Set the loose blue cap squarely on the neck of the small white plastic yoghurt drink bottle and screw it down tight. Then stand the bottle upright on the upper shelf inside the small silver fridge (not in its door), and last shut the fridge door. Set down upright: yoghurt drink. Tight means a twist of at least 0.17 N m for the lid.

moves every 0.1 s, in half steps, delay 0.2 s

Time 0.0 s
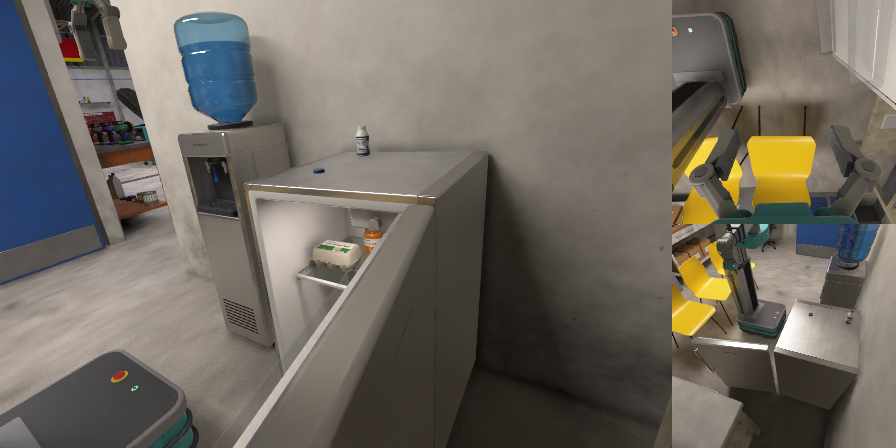C520 R426478366500600500584500445070e402429375

hold
R509500520502502498500
R522500552503504492500
R532500580506506489500
R538498593508508487500
R543496598510508487500
R542496602510508487500
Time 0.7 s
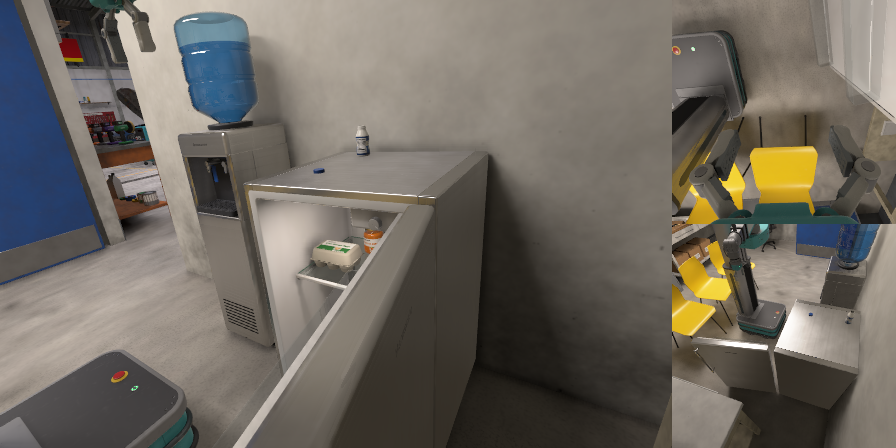C520 R432478381507600504581496442070e404429386

R542496604510508485500
R542494602510508485500
R543494600510508485500
R544492602510508487500
R542492602510508487500
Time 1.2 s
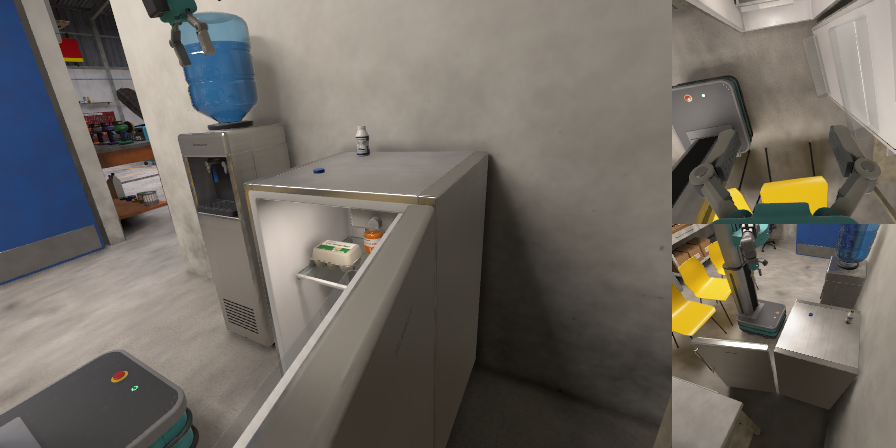C520 R444477408520597511576492435070e409429406

R542492602510508485500
R543492600512508486500
R544490602512508488500
R544488602512508488500
R542486602512508486500
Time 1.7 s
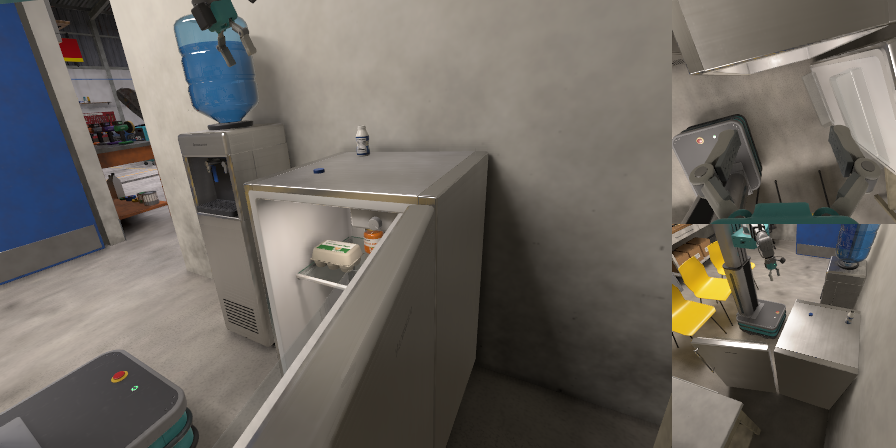C520 R456474436532593518569490429070e415429426

R543486600512506488500
R543486600512506488500
R545486600512506488500
R542484602512506488500
R543484600512508488500
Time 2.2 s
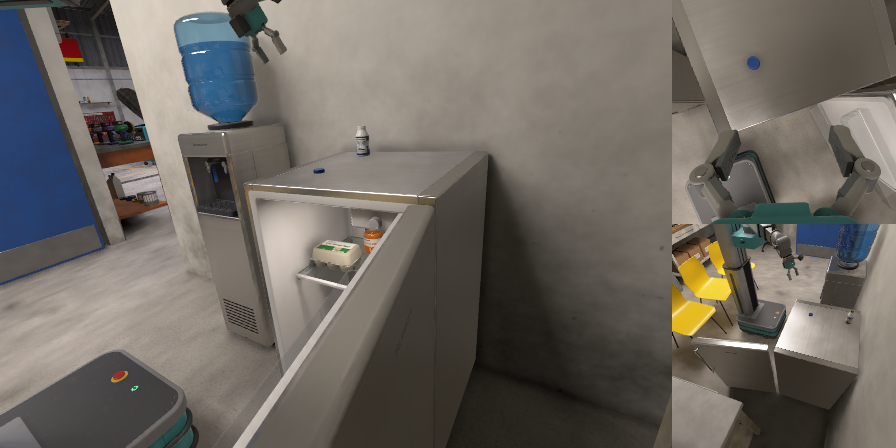C520 R468471464544586525563490423070e421429446

R543482600514508488500
R543482600514506488500
R543482600512506488500
R543482600512506488500
R541480600514506488500
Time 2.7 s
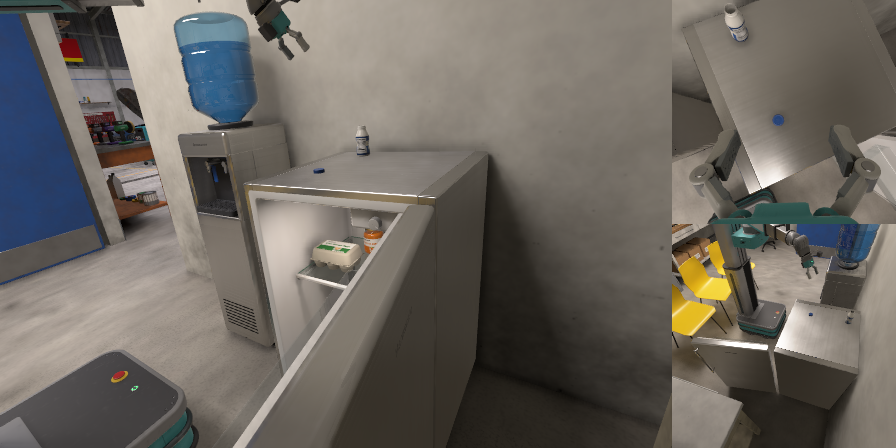C520 R479467491555578531557492418070e429429468

R541480600514506488500
R541480600514504490500
R541480598514504490500
R541480596512504490500
R537480587512504490500
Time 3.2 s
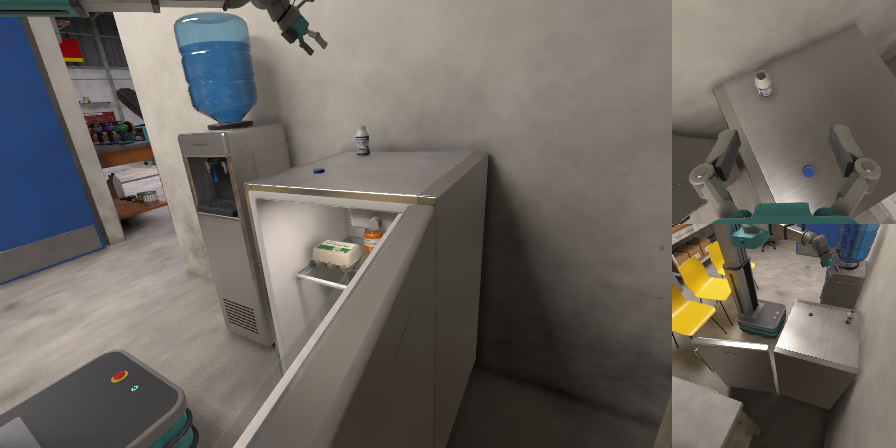C520 R491462518564567536552497415070e437429490

R530482576511504492500
R520486552507502493500
R509492522
R500498502502500500500
hold
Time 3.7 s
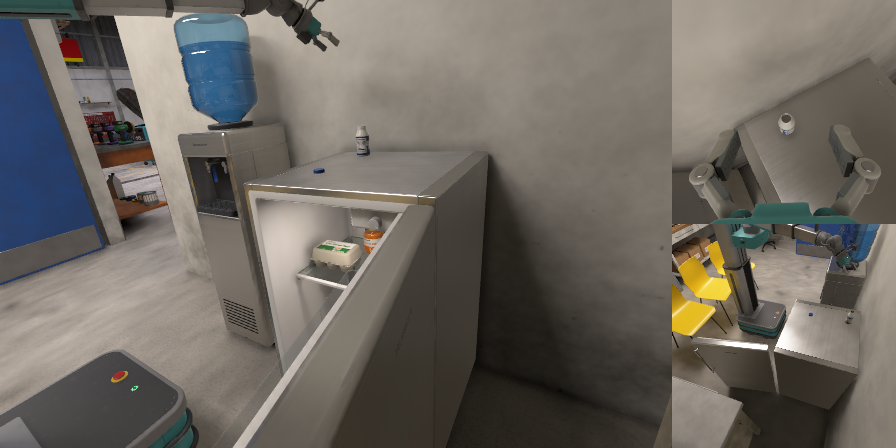C520 R498458535570560539549499413070e442429504

hold
R500502500
R500508500
R500516500e500516500
R500526500e500526500
R500534500e500534500
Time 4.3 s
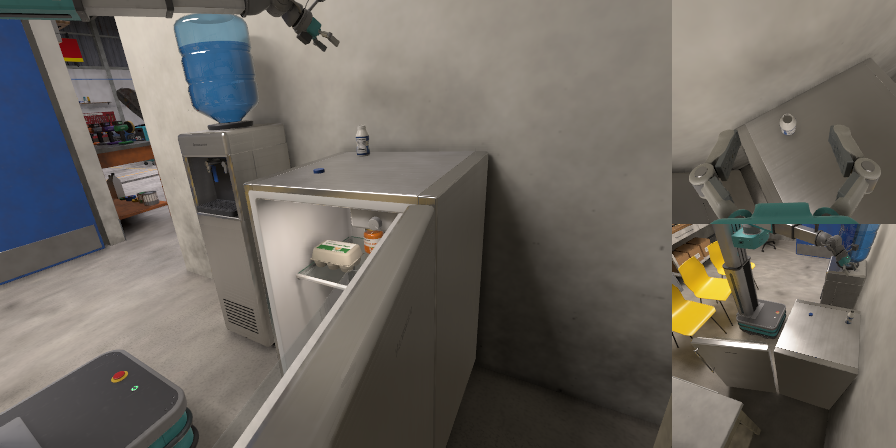C520 R498460535569560540549500413070e442431503

R500542500e500540502
R500548500e502544502
R500556500e504544503
R500556500e504544503
R500552500e502544502
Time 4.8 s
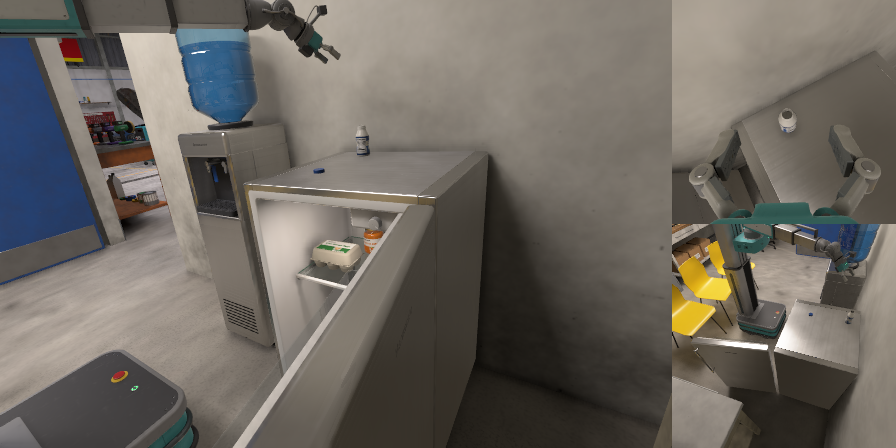C520 R498470535569561539549500413070e442442504

R500550500e500544500
R500550500e500544500
R500552500e500544500
R500552500e500544500
R500552500e500544500
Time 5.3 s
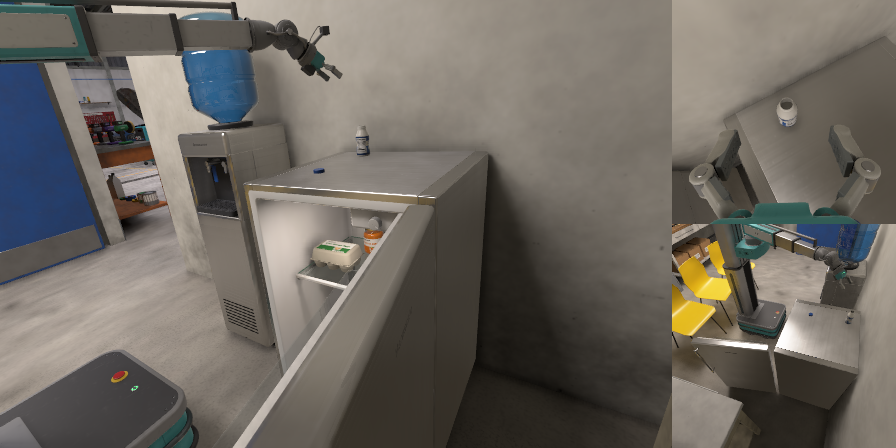C520 R498483535568562539549500413070e442454504

R500552500e500544500
R498552498e500544500
R498552500e500544500
R500550500e500544502
R500550500e502544502
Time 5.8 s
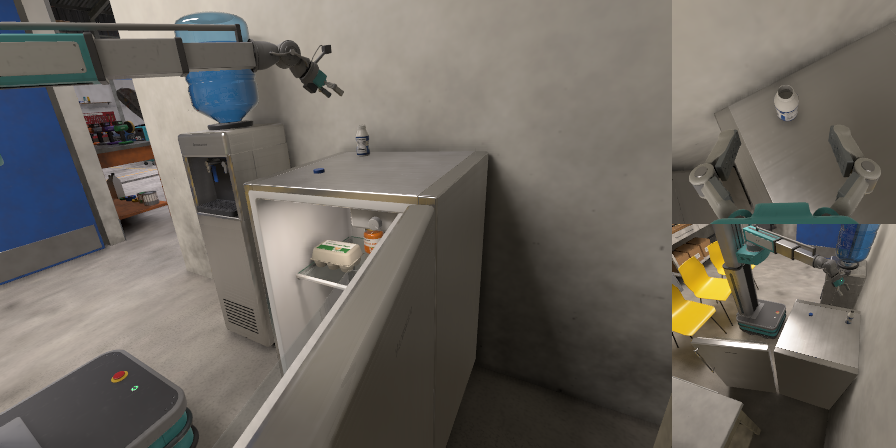C520 R498496535568562539549500413070e442467504

R500550500e500544500
R500552500e502544500
R500550500e500544500
R500550500e500544500
R500552500e502544500
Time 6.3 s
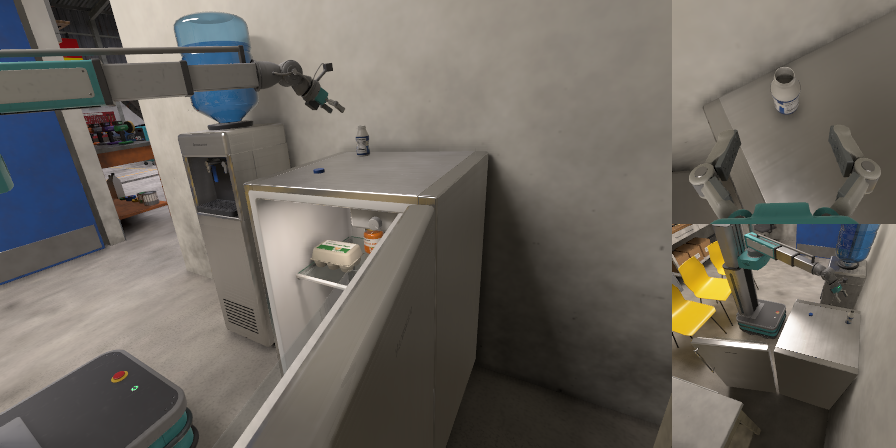C520 R498508535568562539549500413070e442479504

R500550500e500544500
R500552500e500544500
R500552498e500544500
R500548500e500544500
R500542500e496544499
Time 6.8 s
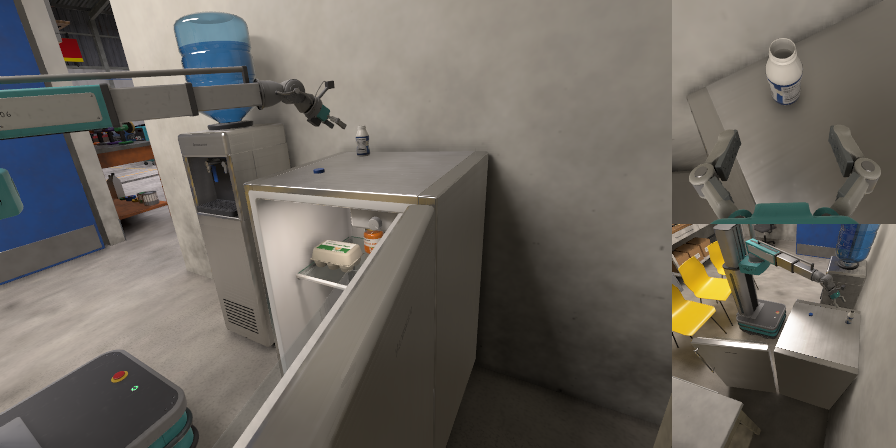C520 R498521535568562539549500413070e442492504

R498532500e496538499
R500522500e498524500
R500510500e500512500
hold
hold
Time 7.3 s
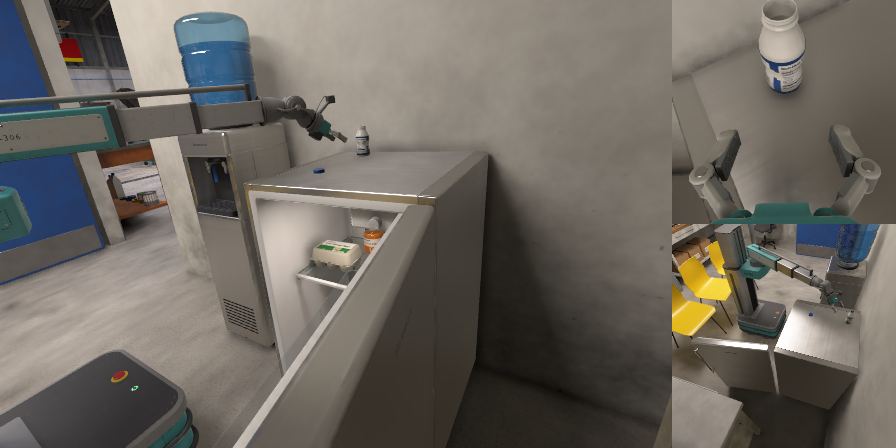C520 R498530535569560540549500413070e442500503

R528500515
R558502532498500502500
R574506542
R572504542498502502500
R559502534500502502500
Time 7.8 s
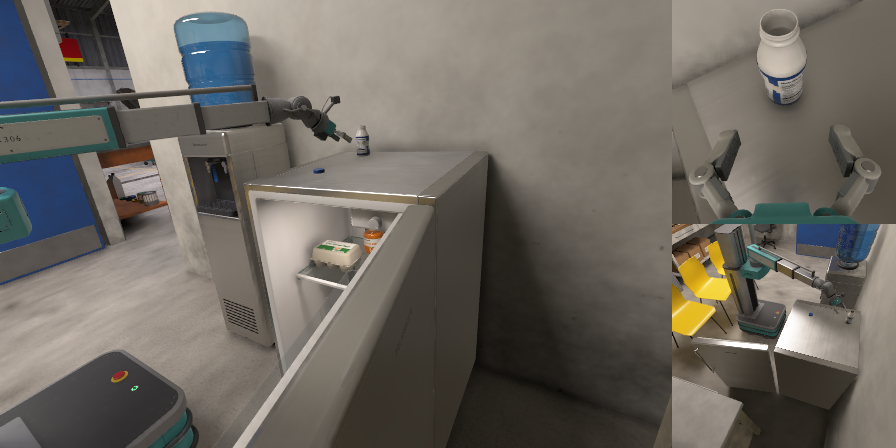C520 R506530539569561539549500413070e452500509

R545502525500500502500
R524500514
hold
hold
hold
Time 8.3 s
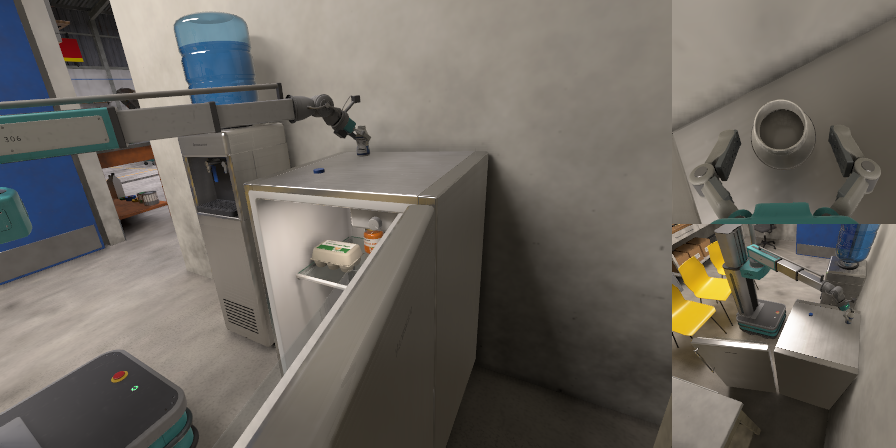C520 R518531546568562538549500413070e463500515

R500500500500500500472
hold
hold
hold
hold
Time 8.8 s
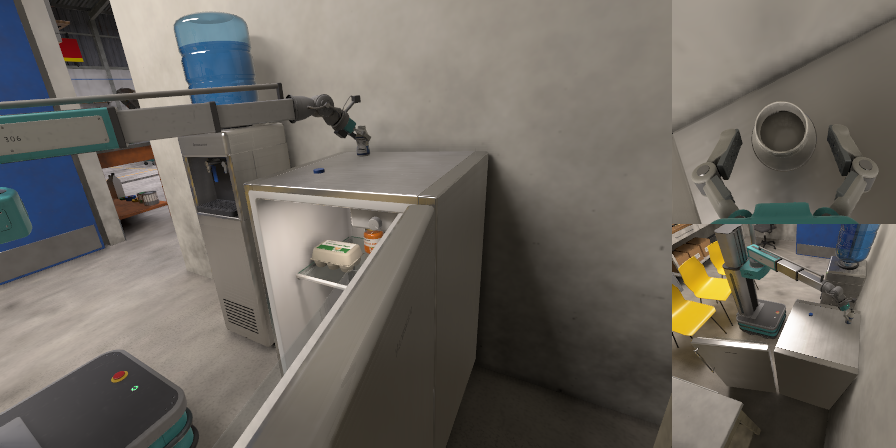C520 R518531546568562538549500413062e463500515

hold
R500498498500500498495
R499488494503500492500
R495478483508500487500
R481478452508504487500
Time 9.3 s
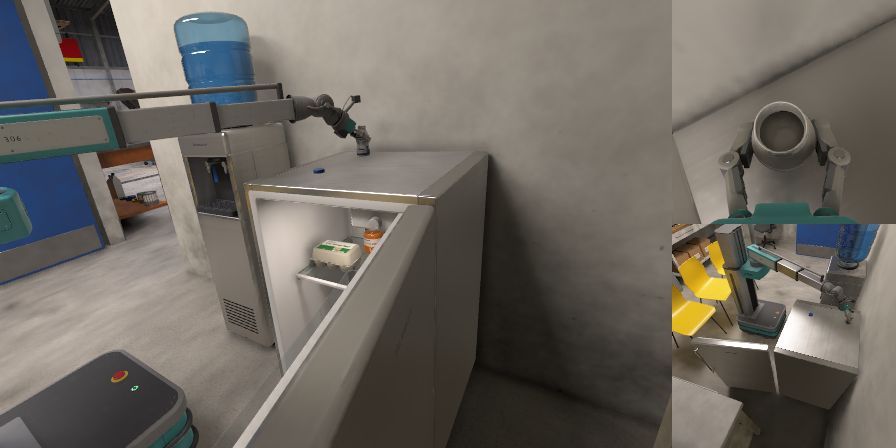C520 R518530546569562538549500413044e462500515

R470484420506506491500
R465490403503508494500
R465498403500508498500
R466502409500508502500
R469504416499508504500
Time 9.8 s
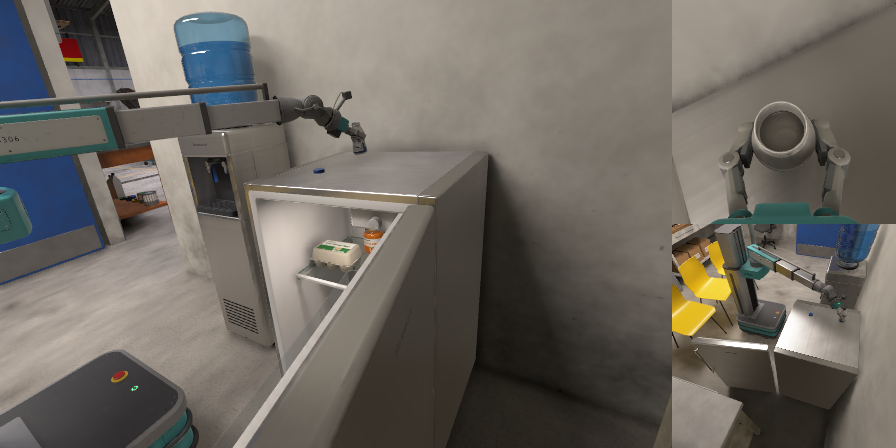C520 R512526528575554538545500411044e451500497

R476510435497506508500
R483516455494504511500
R492518476494502511500
R497514491494502509526
R500508498497500506500
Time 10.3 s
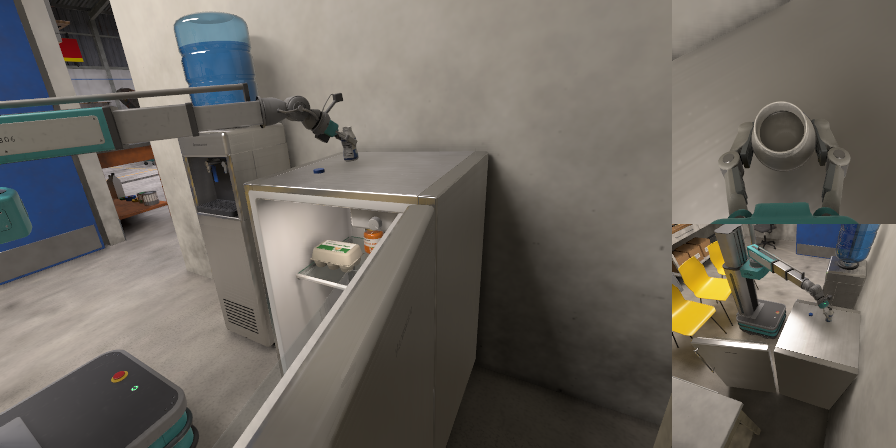C520 R505529511574559532540500408044e446500485

hold
hold
hold
hold
hold
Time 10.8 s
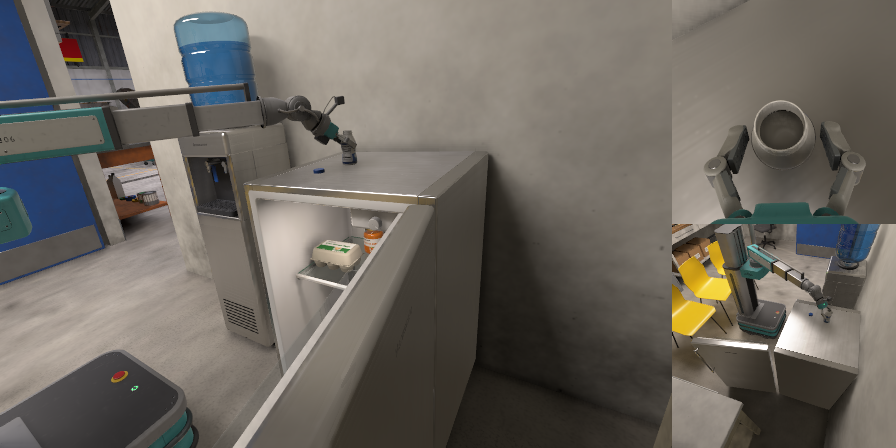C520 R505531510572562531540500408066e446500485

hold
R500496500
R500484500e500482502
R500466500e500468502
R500450500e498458500
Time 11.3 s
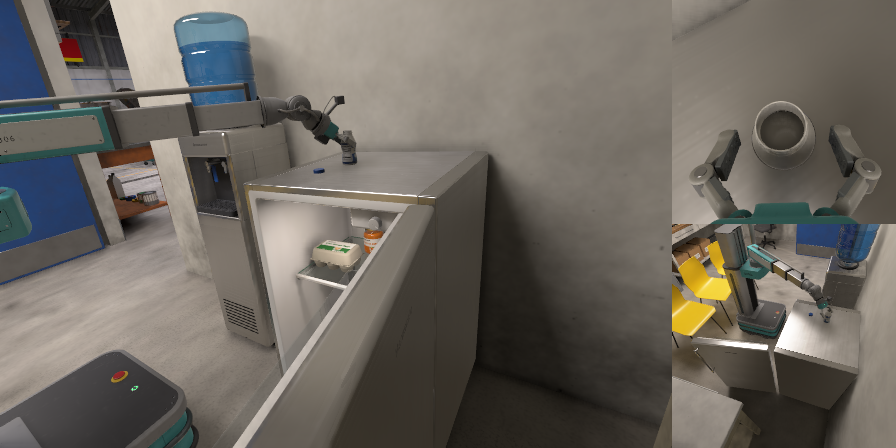C520 R505529510572562531540500408070e446499485

R500444500e496454499
R500444500e496456499
R500448500e498456500
R500460500e502456502
R500478500e504472503
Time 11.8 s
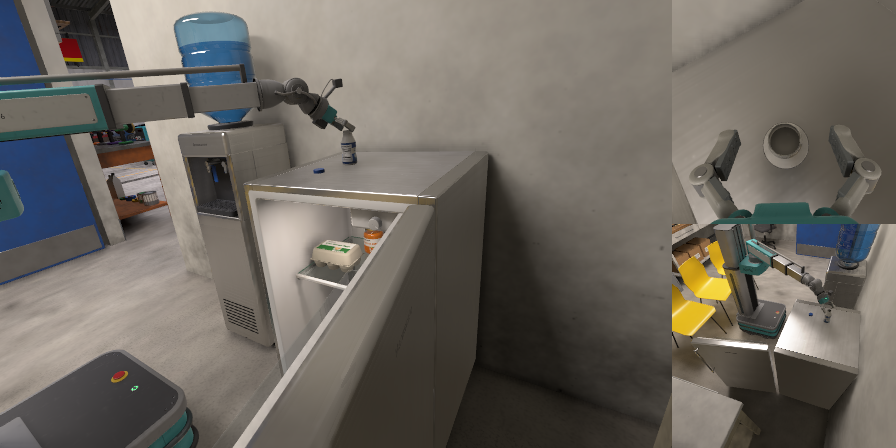C520 R505516510573561532540500408070e446487485

hold
hold
hold
hold
R477500478483486493500
R452500456466472486500
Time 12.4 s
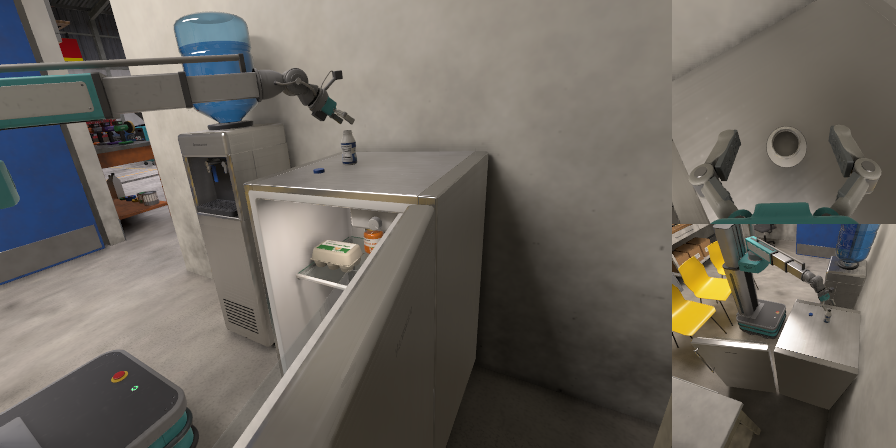C520 R505514510572562531540500408070e446483485

R442504446452458484500
R447512451441450487500
R459522463436444492500
R470530473436442496500
R481534481437438502500
